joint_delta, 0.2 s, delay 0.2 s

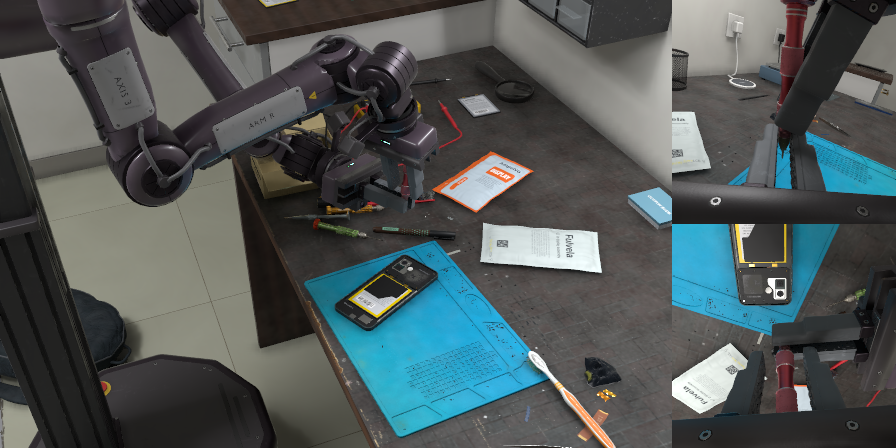R joints 4 0 -10 100 60 -95 -79, 476 -213 162, 18 10 -98, -50 87 -1, 31. L joints 28 1 -90 47 29 25 -126, 474 -211 129, 50 -87 0, -86 -49 15, 10. Torso joints 864. Camera 67 -1123 863, 24 75 -61, 94 -34 -4

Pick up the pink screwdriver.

R499500499501500500501500 L521494454482540487403490
